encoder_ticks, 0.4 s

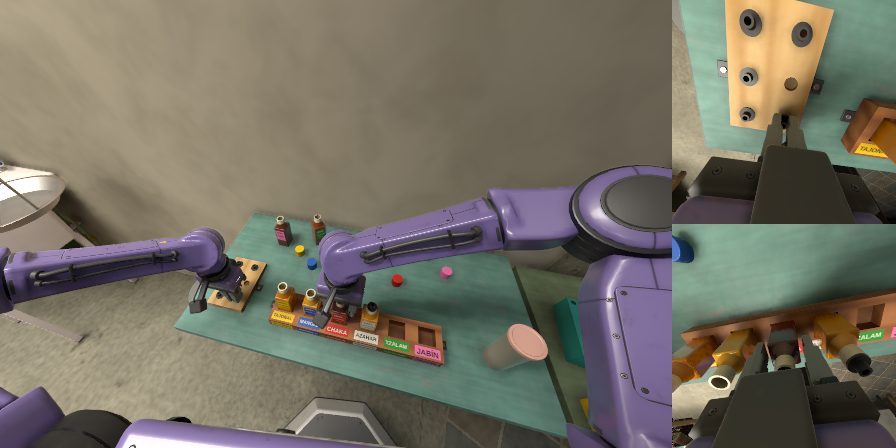R joints 120 12 63 114 -48 -73 118, 362 17 834, 0 0 -100, -15 -99 0, 50. L joints 143 68 20 128 -66 -76 61, 388 307 784, 0 0 -100, -15 -99 0, 10. Torso joints 644. Base. Head 5 46. Camera 131 7 1361, 69 6 -72, 9 -100 0
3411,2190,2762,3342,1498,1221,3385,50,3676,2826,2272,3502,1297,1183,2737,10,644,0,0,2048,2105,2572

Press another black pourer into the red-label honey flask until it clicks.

3467,2225,2816,3328,1608,1130,3345,50,3756,2768,2322,3537,1434,1121,2795,6,642,0,0,2048,2106,2572
